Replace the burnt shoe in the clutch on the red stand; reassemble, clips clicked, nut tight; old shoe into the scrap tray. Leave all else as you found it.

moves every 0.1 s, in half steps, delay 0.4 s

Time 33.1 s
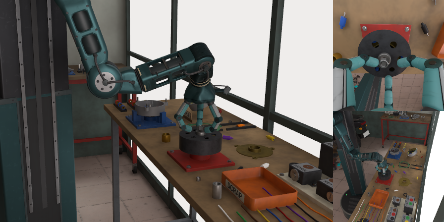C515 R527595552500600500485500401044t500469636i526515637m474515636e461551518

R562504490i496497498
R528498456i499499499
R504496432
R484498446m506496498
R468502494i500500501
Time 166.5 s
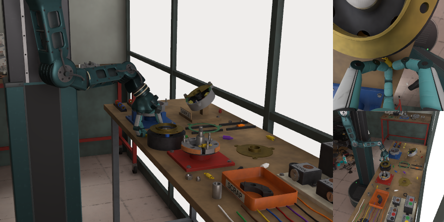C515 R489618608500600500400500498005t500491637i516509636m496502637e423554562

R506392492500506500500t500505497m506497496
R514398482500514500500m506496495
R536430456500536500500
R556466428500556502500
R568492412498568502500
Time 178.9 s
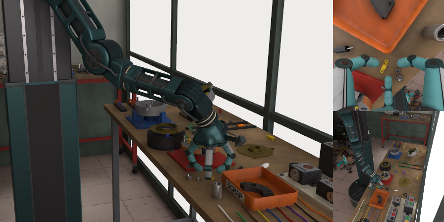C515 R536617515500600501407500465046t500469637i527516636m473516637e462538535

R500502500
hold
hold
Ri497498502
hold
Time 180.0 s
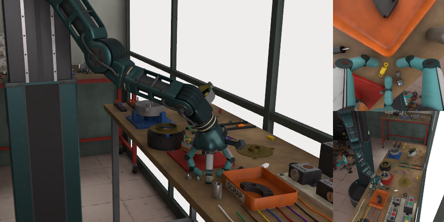C515 R536619515500600499407500462043t500469637i523513637m473516637e463537534

Ri496498499
Ri496498499
Ri496498499
Ri496498499
Rt500501500i500500502m502499500
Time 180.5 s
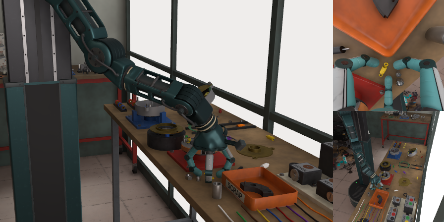C515 R536619515500600499407500462038t500469637i517510635m473516637e463537534

Rt500503500i498499502m504497500
Ri497499502
Ri496498500m504497500
Rt500506500i495497500m504497500
Rt500506500i495497500m504497500
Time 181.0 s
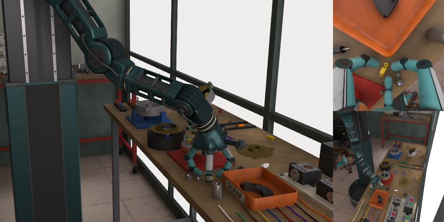C515 R536619515500600499407500462034t500470637i514508636m474515636e463537534

Rt500506500m504497500
Rt500505500i495497500m504497500
Rt500505500m504497500
Rt500505500m504497500
Rt500505500m504497500
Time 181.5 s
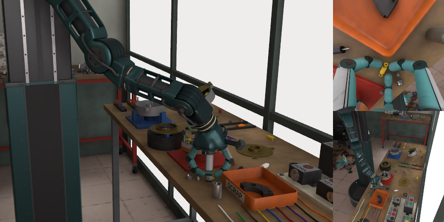C515 R536619515500600499407500462020t500477637i508504637m480511637e463537534

Rt500501500m504497500
Rt500500499m504497500
Rm505497500
hold
Rm505497500
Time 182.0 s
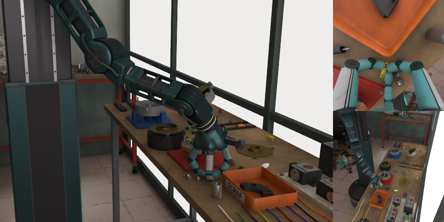C515 R536619515500600499407500462009t500482637i505503637m486508637e463537534

Rm505497500
Rm505497499
Rt500502500i498499499m502499498
Rt500504498i496497496m504498496
Rt500506497i493496494m506497494
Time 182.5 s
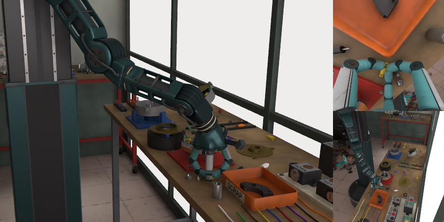C515 R536619515500600499407500462006t500482637i505503637m491505638e463537534

Ri494496495
hold
hold
R500498500
R500490500
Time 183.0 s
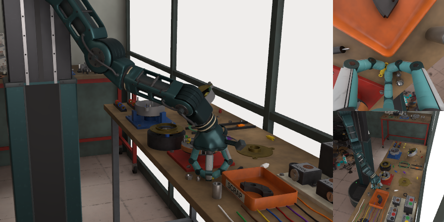C515 R536619515500600499407500462005t500482637i504502636m492505637e463537534

R500480500
R500466500
R500452500
R500426500
R500402502
R500390510500498500500
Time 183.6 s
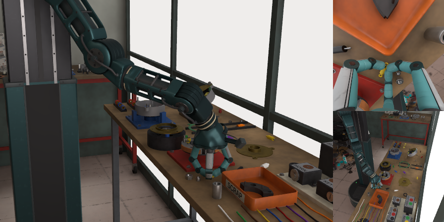C515 R536616515500600499407500462005t500482637i504502636m492505637e462539535

R500400528500494502500
R504434562500486502500
R510468594500476500500
R510492612500472502500
R512498616502472500500
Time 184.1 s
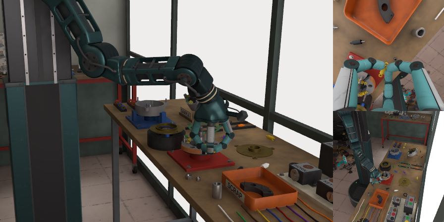C515 R536595516501600499408501461005t500482637i504502636m492505637e459541537

R510502616502472500500
R508508608502472500500
R506532580500480500500
R504560546500488500500
R500566518
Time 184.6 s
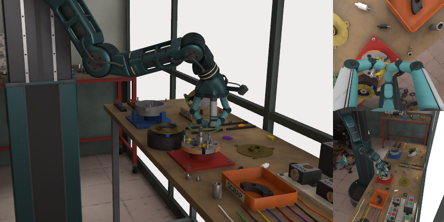C515 R538588541501600499418500443005t500482637i504502636m492505637e460542547

R500550504
R500526498
hold
hold
R498500500
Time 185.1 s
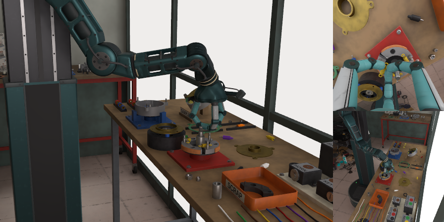C515 R540600556500600499426499433005t500482637i504502636m492505637e461542551

hold
R500502500490500494500
R500502500480500488500
R498504502476498484500
R496504502478498484500
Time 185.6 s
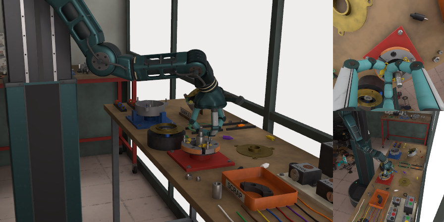C515 R539602556500600499426500433005t500482637i504502636m492505637e460542551

R498504500484500490500
R500506500
R500506498
R500504496
R502502500
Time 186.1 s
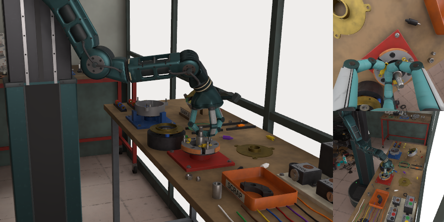C515 R539602555511598483426497433005t500482637i504502636m492505637e454546555

R502502504
R500500502t500504498i496498497m504498497
R496500498
R498502500
R500502504
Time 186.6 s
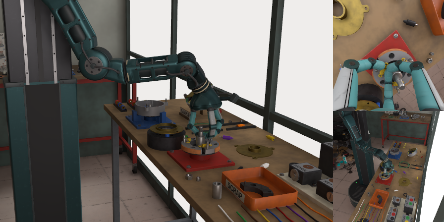C515 R540603555511598481426496433005t500482637i504502636m492505637e454546555

R500502502
R498502498
R500502498
R504502500
R502502500500496500500
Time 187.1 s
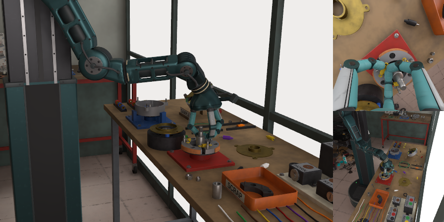C515 R540604556511598481426496433005t500482637i504502636m492505637e454546555

R498502498500492500500
R498502498500488500500
R500502500500488498500
R500502500500500500500
R498502500500514500500
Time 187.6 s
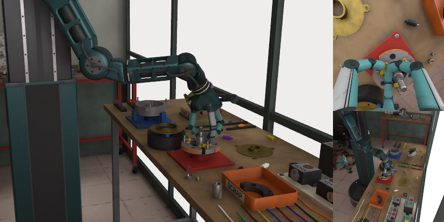C515 R540604555512598482427496432005t500482637i504502636m492505637e454546555

R500502502500522500500
R500500502502520500500
R500500500506508500500
R500502500510496502500
R500504498514490504500m505497497
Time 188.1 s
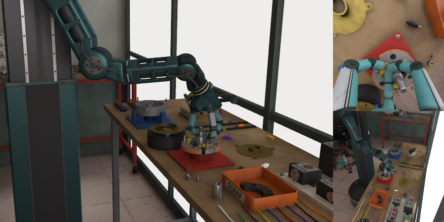C515 R540605555511598481425496434005t500482637i504502636m492505637e454546555

R502502498514490502500
R500502498
R500500500504498500500
hold
R500500500
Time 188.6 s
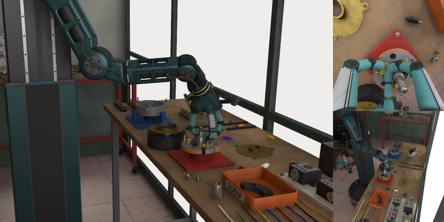C515 R540605555510599489425500434005t500482637i504502636m492505637e455545553

Rt500503498m503498497
Rt500501499i499499499m501499499
Rt500499500i501500500m499500500
Rt500498500i501501500m499501500
Rt500498500i502501500m498501500
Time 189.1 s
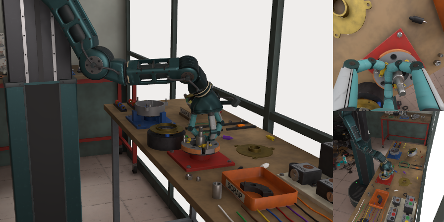C515 R540606556510599492426502432005t500482637i504502636m492505637e455545553

Rt500497500i502501500m498501500
Rt500495500i506504500m494503500
Rt500490500i515509500m489506500
Rt500487502i519511500m485508500
Rt500491501
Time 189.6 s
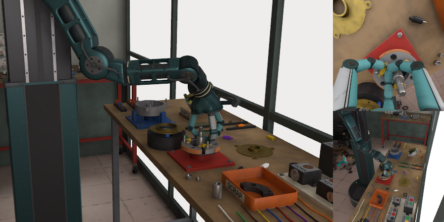C515 R540606556510599492426502432009t500480637i506503637m490506637e455545553

Rt500497500
Rt500502498m497502499
hold
R500498500t500502499
hold
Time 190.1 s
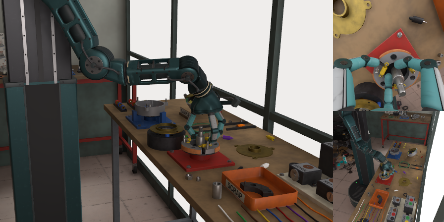C515 R540606555510599492426502432043t500467638i524514637m476514637e455545553

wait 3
R500496500500500502500
R500486498508500510500
R502472498516500518500
R502454498514500516500
R496442498
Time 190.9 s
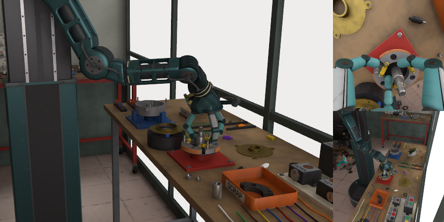C515 R540605556510599492426502432044t500470636i526515637m474515636e455545553

R470438496
R442444494
R434462494
R444478494
R468492496
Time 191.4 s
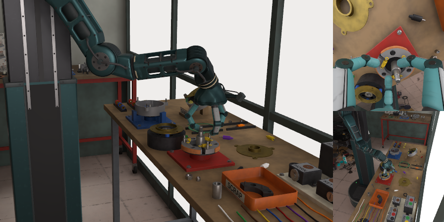C515 R539595555501600500426501432044t500470636i526515637m474515636e459543551

R488498498
hold
R502500500
hold
hold
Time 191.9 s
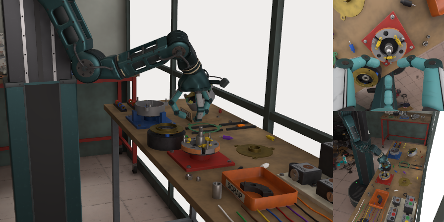C515 R526588554501600500426501432044t500470636i526515637m474515636e450548551

R490500516500484500500t500496503i505503504m496503505
R480500532500468500500t500492509i510506511m491505512
R470500550500452500500t500486515i511506513m487508515
R464500560500444500500t500484512i515509511m485509511
R460500568500438500500t500482507i515509506m485509506
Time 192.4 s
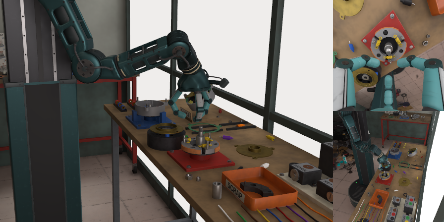C515 R526588555500600500429500430045t500469637i527515637m473515637e450548551

R460500568500436502500t500483502i517510503m484509502
R460500566500436502500t500481500i517510501m484509500
R462502564502438502500t500485500m488507500
R460508566502438500500
R462516562500440500500
